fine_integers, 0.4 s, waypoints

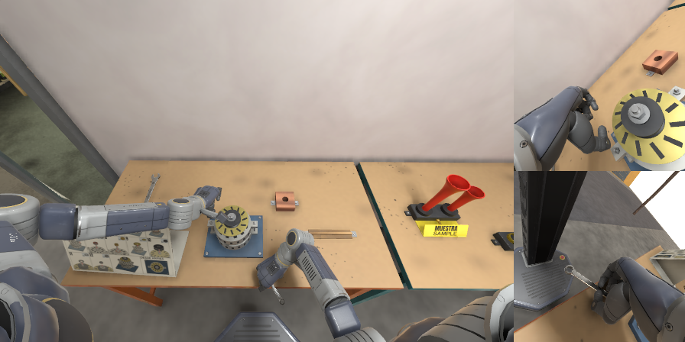R 278 -46 -4, -1 1 -100, -56 83 2, 1, tips 18 34 106, 19 56 107, 7 44 70, -10 40 61, -21 39 56. L 501 154 167, 13 -3 -99, -96 25 -14, 20, tips 17 -22 107, 17 -71 108, 6 -43 74, -10 -40 66, -22 -39 59. Base. Head 0 50. Camera 110 1 837, 64 0 -77, 0 -100 0
27815,-4599,-443,9216,-29962,-260,72,1781,3431,10599,1859,5636,10747,668,4369,6983,-1000,4028,6142,-2126,3906,5587,50141,15401,16653,-18674,24107,-1632,2021,1684,-2195,10670,1685,-7116,10776,643,-4317,7384,-968,-3991,6592,-2162,-3938,5943,0,0,0,13,8715

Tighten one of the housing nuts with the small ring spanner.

28221,-4567,-260,9164,-30016,-271,90,1757,3783,10417,1973,5220,10558,668,4369,6680,-1005,4032,6012,-2097,4058,5412,50143,15385,16658,-18782,23983,-1727,2095,1655,-2191,10700,1708,-7086,10781,643,-4405,7328,-971,-3984,6594,-2121,-3942,5878,37,34,1,9,8710
